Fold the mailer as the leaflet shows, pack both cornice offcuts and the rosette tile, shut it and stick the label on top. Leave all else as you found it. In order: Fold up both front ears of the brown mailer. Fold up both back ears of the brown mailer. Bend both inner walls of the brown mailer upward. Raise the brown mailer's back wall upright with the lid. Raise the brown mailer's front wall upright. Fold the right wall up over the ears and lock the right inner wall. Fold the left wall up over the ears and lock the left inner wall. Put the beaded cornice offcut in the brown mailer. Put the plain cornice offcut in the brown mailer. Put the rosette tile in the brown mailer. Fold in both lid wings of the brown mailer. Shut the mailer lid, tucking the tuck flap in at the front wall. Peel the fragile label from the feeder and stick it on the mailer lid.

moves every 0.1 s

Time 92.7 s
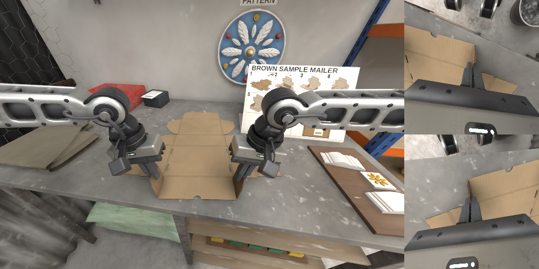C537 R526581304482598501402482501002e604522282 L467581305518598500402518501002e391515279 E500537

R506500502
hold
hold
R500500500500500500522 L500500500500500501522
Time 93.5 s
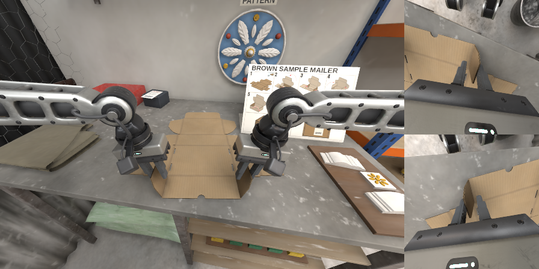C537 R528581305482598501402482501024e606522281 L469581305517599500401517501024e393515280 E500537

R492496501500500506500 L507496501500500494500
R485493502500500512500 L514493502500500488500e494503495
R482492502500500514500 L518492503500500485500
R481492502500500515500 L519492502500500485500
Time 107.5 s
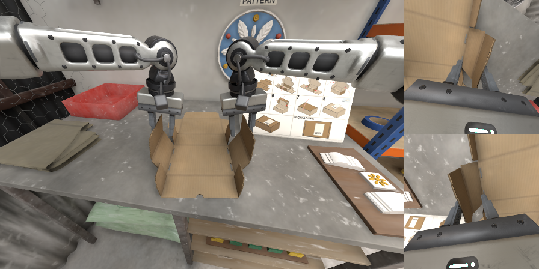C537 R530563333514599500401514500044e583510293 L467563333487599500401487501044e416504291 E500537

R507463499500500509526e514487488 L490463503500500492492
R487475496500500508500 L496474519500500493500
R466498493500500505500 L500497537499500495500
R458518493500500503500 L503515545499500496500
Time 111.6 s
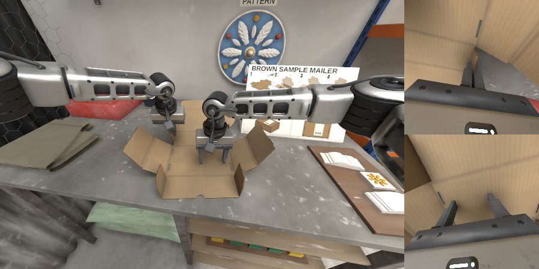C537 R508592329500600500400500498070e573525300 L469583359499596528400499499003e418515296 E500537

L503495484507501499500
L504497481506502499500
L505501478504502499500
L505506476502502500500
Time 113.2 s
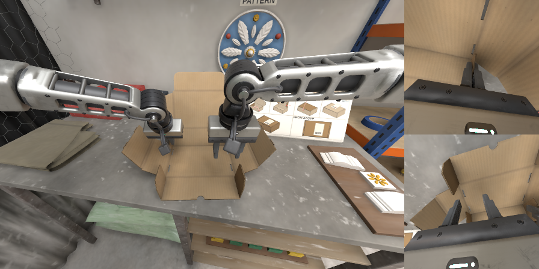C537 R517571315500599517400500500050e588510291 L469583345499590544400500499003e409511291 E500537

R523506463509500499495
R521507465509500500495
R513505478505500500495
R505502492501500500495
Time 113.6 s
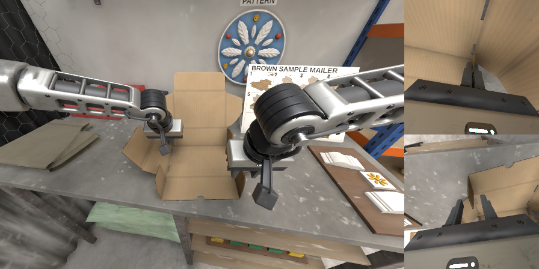C537 R525573301500596529400500500040e596509285 L469583345499590544400500499003e409511291 E500537

R500501500499500500496
hold
hold
hold
hold
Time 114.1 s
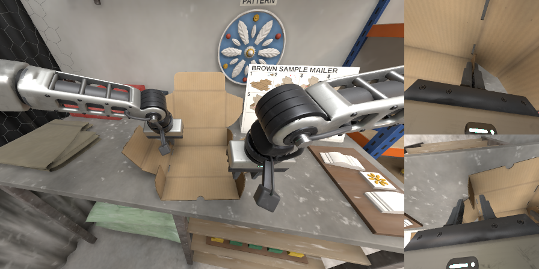C537 R526573301500596529400500500036e597509285 L469583345499590544400500499002e409511291 E500537

R500501501
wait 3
R500511503501499500494 L502508498498501499492
R499521505e497508505
R499526505500499500500e497510506
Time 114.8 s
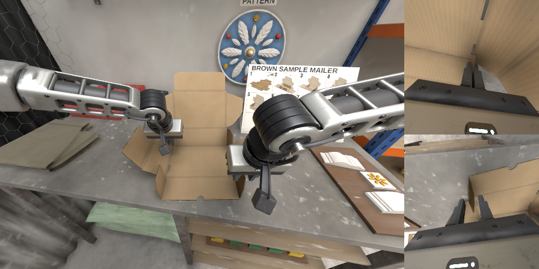C537 R525577302500596530400500499030e596511286 L469583345500590544400500499002e408511291 E500537

R500524505500499500492
R500515503
R500505501500500500492
hold
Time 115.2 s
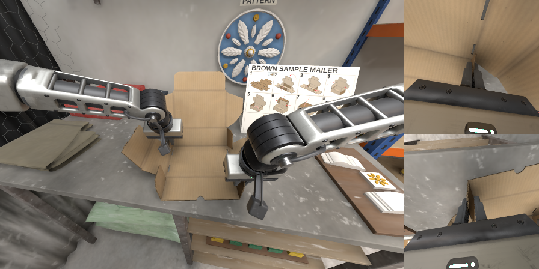C537 R525584303500596530400500498014e595514288 L469583345500590544400500499002e408511291 E500537

R500501501500500500494
R500501501
R500501500500500500497
R500500500
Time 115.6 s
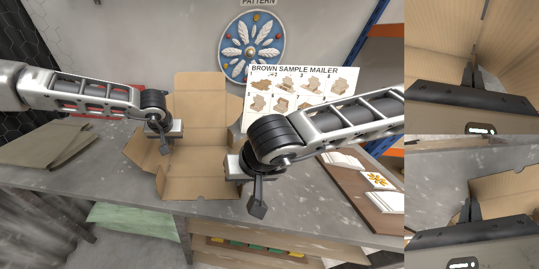C537 R525584303500595530400500499002e595515288 L469583345500590544400500500002e408511291 E500537

R501500501498500500500
R500498504491500500500
R500495506483500499497
R499495508479500500500
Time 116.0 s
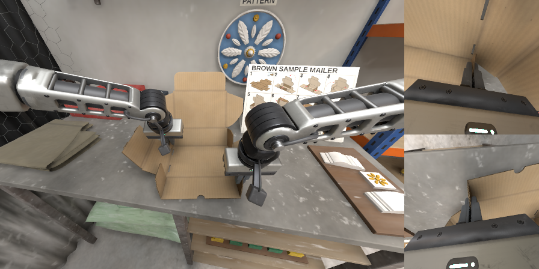C537 R525583304500598517400501498002e595515288 L469583345500590544400500500002e408511291 E500537

R498496508479500500500
R499497509479500500500
R499499509479500500500
R499500510479500500500
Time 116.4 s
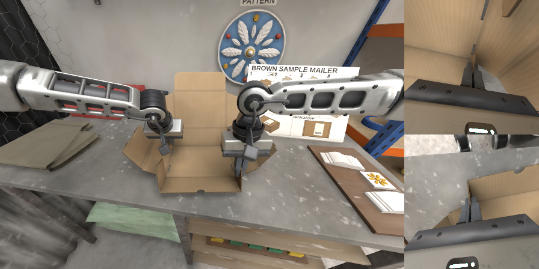C537 R525580308501599486400501498002e592517291 L469583345500590544400500500002e408511291 E500537

R499502510479500500500
R499504511479501500500
R499505511480501500500
R499509514483501500500
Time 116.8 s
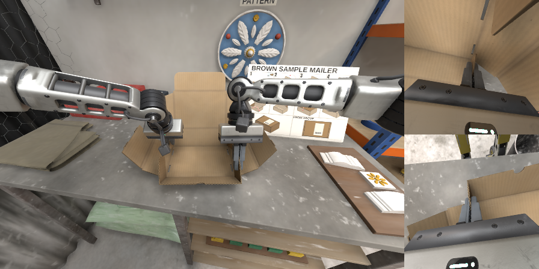C537 R525579312501590456400501498002e584523296 L469583345500590544400500500002e408511291 E500537

R499513517489500500500e480511509
R499519524504501500500
R499525529518501500500 L501508499497500500500
R499527527525501501500
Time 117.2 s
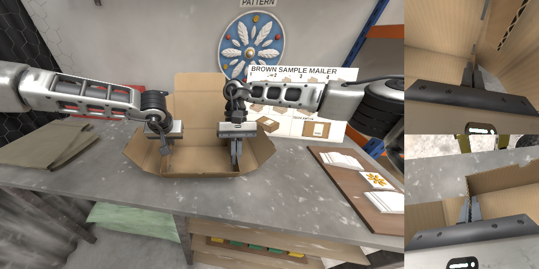C537 R525582319502588453400501497003e578525299 L469584346500590544400500500002e409511291 E500537

R499527523526501501500 L501509497
R499527520526501501500 L500515490500500500500
R499526517524501500500 L499520483502499500500
R499520512517501500500 L499525481502499500500
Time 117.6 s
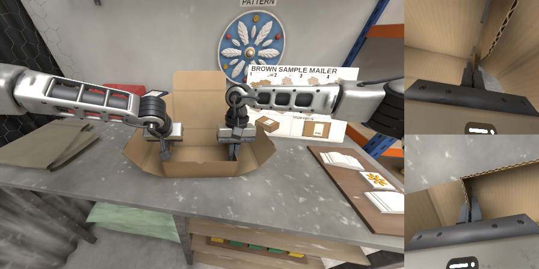C537 R524589326500598482400500497003e583523297 L469585344499586551400500499003e407511291 E500537

L499527483502499500500
L499525489506500500500
L499520494509500500500
L499516497504500500500
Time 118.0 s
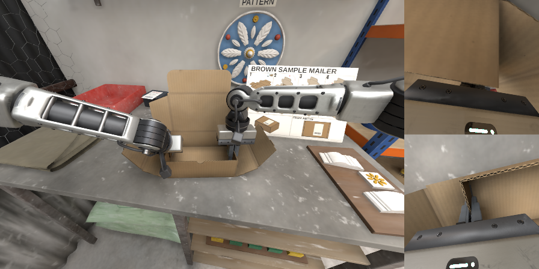C537 R524589327500599488400500497002e584523296 L469588341499579561400500498003e407514292 E500537

hold
hold
R499507504502501500520
R499499504503501500528
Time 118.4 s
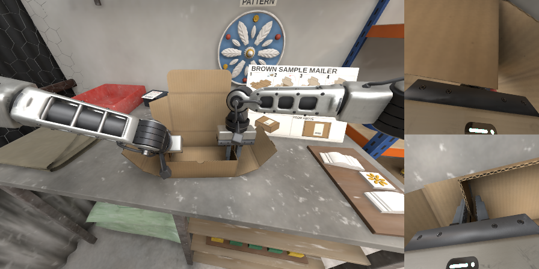C537 R524590327500599488400500498030e584523296 L469588340499579562400500498002e407514291 E500537

R500476504507501501500
R501454505511501503500e514474488
R504446506512500505500e518472484
R508448506511500506540e522477481
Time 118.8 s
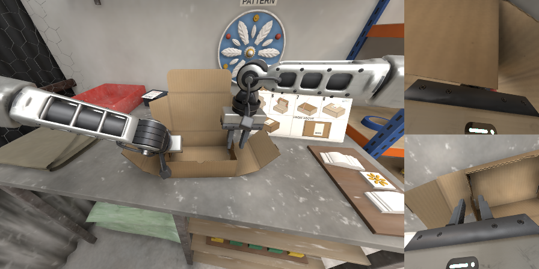C537 R526571329495600503400495498045e589515292 L469588340499579562400500498002e407514291 E500537

R519454507512501513500
R530463507512502520500
R540474507511503524500
R544485507509503524500
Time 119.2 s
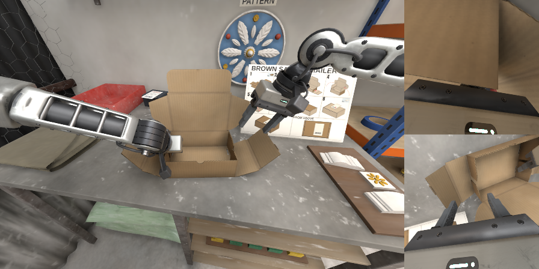C537 R539556332467592521406466498070e609516277 L469588340499579562400500498002e407514291 E500537

R546500507505502522500
R546512506501500521500
R545521506499500520500
R542525506499500520500
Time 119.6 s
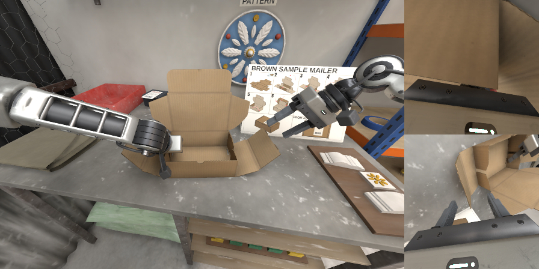C537 R559561334440577523421439498070e622528259 L469588340499579562400500498002e407514291 E500537

R532534505499500518500
R519541505500500515505
R496538504500500510500e501509499
R476527502500500508500
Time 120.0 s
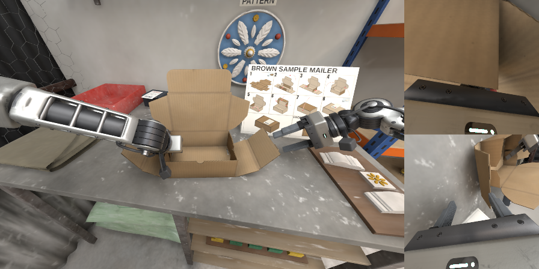C537 R563576335426563523435424498075e624534254 L469588340499579562400500498002e406514291 E500537

R462511500500500508500
R458502499500501510500
R456494499501502510500
R456491499501502509500
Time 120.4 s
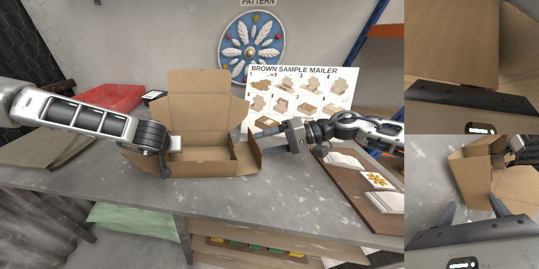C537 R545576335418551526447415499075e623537257 L469588340499579562400500498002e407514291 E500537

R457490500502503505500
R459492501503504499487e493492516
R462495502504505490500
R466498503504505483481
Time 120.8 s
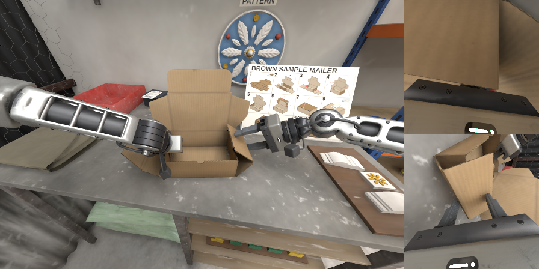C537 R528573335423555533441419498056e620533263 L469588340499579562400500498002e407514291 E500537

R474501503504505479500
R482504503504504477500
R488507503504504475500
R491510503504503475500
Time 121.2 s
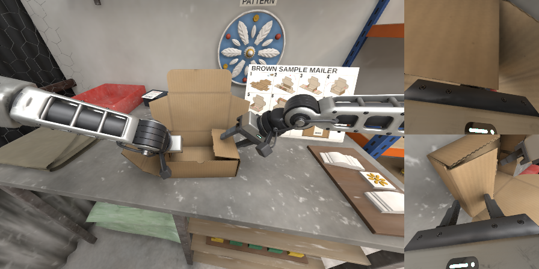C537 R521574336448575541417444497056e611519275 L469588340499579562400500498002e407514291 E500537

R494513504504503475500e467474526
R496516504503502475496
R497519503503501474500
R501525502502501475467
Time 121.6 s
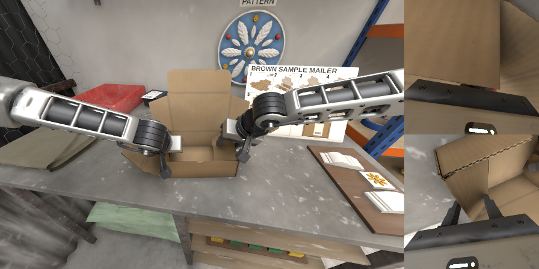C537 R521580337481586547402479498039e597510285 L469588340498578562400500498002e407514291 E500537

R505524502501500480500
R502521500499499487490
R505520500498499491491
R506520500498499494490
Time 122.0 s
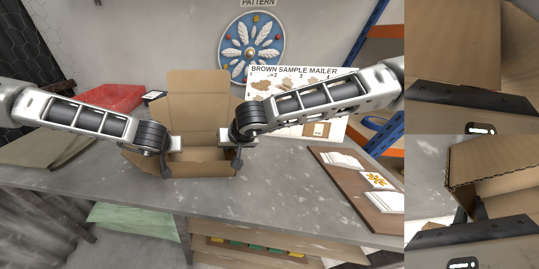C537 R523584337498587549400499497014e588507290 L469588340498578562400500497002e407514291 E500537

R505517500497500497490
hold
R502514500497500500496
hold
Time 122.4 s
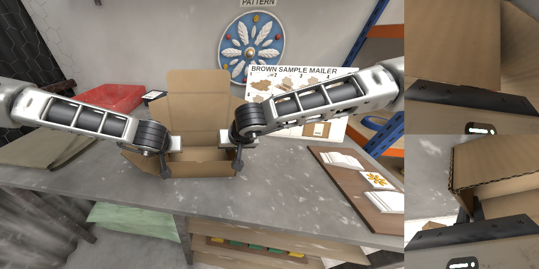C537 R524585337499587549400500497009e587507291 L469588340498578562400500497002e407514291 E500537

hold
R501514500
R501520499
R501527499
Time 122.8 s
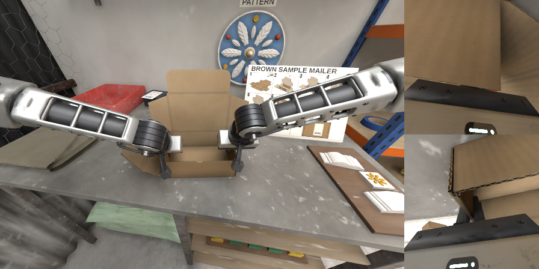C537 R524586338499587550400500497009e587508291 L469588340498578562400500497002e407514292 E500537

R501533499
R501535499
R501529499
R501528499
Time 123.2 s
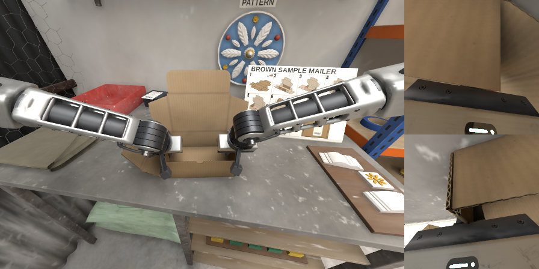C537 R524589338499587550400500497009e587510292 L469588341498578562400500497002e407514292 E500537

hold
hold
hold
hold
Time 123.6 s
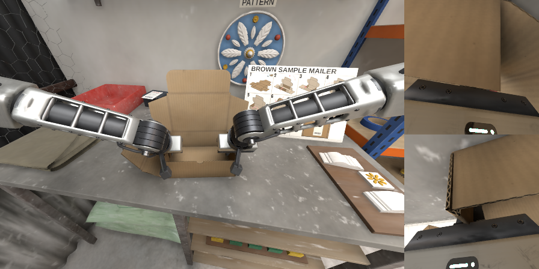C537 R524589338499587549400500497009e587510292 L469588341498578562400500497002e407514292 E500537

R501527500497500500504
hold
R501525500
hold
